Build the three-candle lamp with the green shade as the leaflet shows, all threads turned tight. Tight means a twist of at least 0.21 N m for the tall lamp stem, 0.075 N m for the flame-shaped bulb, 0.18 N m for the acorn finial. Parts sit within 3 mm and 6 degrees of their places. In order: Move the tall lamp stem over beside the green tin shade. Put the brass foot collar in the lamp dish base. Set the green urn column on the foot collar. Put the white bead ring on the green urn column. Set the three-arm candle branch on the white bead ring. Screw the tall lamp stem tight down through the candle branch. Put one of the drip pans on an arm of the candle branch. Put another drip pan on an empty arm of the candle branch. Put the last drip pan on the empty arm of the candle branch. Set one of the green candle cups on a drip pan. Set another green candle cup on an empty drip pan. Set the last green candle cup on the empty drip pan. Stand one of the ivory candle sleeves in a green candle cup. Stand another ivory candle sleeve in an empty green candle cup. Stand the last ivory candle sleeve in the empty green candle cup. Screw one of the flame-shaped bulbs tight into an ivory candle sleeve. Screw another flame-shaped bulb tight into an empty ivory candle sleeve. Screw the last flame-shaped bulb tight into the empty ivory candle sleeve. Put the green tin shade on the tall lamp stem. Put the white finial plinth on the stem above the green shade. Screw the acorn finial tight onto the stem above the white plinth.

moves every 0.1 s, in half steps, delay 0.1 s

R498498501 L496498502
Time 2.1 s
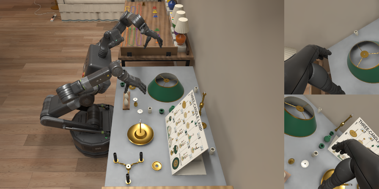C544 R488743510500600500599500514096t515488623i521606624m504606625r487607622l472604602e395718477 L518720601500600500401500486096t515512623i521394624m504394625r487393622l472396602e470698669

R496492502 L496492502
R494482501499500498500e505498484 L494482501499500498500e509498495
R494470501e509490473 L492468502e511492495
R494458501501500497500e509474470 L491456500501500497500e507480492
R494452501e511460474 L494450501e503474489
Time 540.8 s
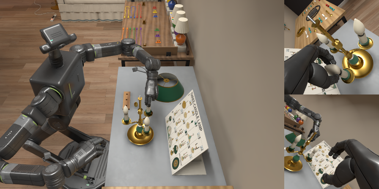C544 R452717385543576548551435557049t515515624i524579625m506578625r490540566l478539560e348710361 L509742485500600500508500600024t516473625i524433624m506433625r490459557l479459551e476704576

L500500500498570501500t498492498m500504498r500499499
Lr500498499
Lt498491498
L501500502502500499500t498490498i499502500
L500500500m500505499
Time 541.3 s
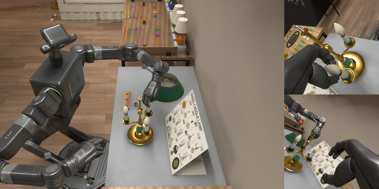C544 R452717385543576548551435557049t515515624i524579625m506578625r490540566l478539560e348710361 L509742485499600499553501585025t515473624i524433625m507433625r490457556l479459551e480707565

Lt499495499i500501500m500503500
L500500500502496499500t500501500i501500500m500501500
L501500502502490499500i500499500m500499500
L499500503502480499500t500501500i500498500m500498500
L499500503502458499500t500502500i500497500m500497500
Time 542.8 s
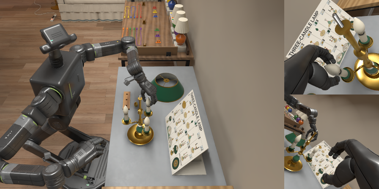C544 R452717385543576548551435557049t515515624i524579625m506578625r490540566l478539560e348710361 L508743485500600501412499548033t515477625i524429625m507429626r490459563l478460557e476701577

L503498501499386498500r500500502l500500501e528492402
L501498502500382500500l500500501e525472391
L499498503502398499500r500501502e516450404
L499498503502438499500
hold
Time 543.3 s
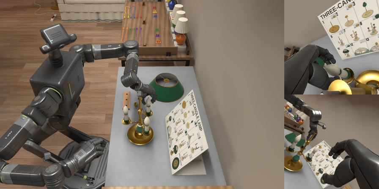C544 R452717385543576548551435557049t515515624i524579625m506578625r490540566l478539560e348710361 L509742485501600501410501457033t515477625i524429625m507429626r490460566l478460559e482696555

hold
hold
L501500502501502502500t500498500m500502500e499484498
L500500500499506503500t500495500i500504501m500506500e498478505
L500498500499514503500e497474508
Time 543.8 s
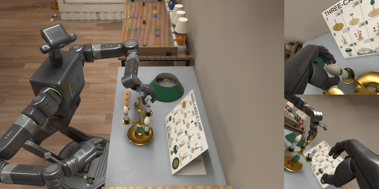C544 R452717385543576548551435557049t515515624i524579625m506578625r490540566l478539560e348710361 L509742485500600501411501455032t515476625i524429625m507430626r490460566l478460559e482693552

L499498503499528503500i500504500
L500498504498562501500t500494499i499501499m499503499r500500499
L499500503498596501500t500489497i499503498m499505497r500500497l501500498
L497500504498610501500t500490497i499502499m500504498
L500498504498612501500i500504500m500505499r500500497l501499497
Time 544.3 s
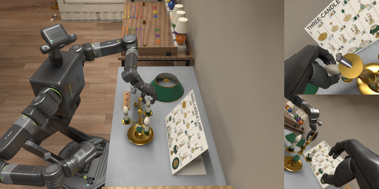C544 R452717385543576548551435557049t515515624i524579625m506578625r490540566l478539560e348710361 L508743485499600501400499506025t516473624i524433625m506433625r490460564l479460558e480691564

L500498504497608499500t499491498m500506499r500500497
L502498504497600499500t499490498i499506499m500508498r500500497l500500498
L502500504498594501500t499491498r500500497l500500498e484510535
L501500502498590501500t499492498i499504499m500505498r500500497l500500498
L502500504498586501500t498495499i500502500m500504499l500499498
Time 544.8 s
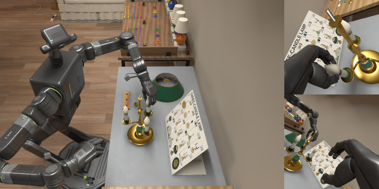C544 R452717385543576548551435557049t515515624i524579625m506578625r490540566l478539560e348710361 L508743485499600501438499579024t516472624i524433626m506433626r491460561l479460555e474695581

L502500504498586501500t498496499r499499499
L501498502498590501500i500501499m500503499r499498500e515552463
L501500502498598501500t498497499r500498501l500501501
L501502502498606501500r500499502l500501502
L501500502498590501500t499496499m500504498r500500502
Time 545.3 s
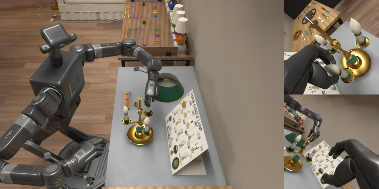C544 R452717385543576548551435557049t515515624i524579625m506578625r490540566l478539560e348710361 L509743486499600501524500597025t515473624i524432625m506432626r490458559l478459554e477704574

L500498500498552501500t500493499i499503500m500506498r500500501
Lt500490498i499504500m500506498r500500498l501499499
L499498503t500489497i499504499l501499498
Lt499492498i500502499m500504498r500499497
Lt499495499i500501500m500503499l500500499
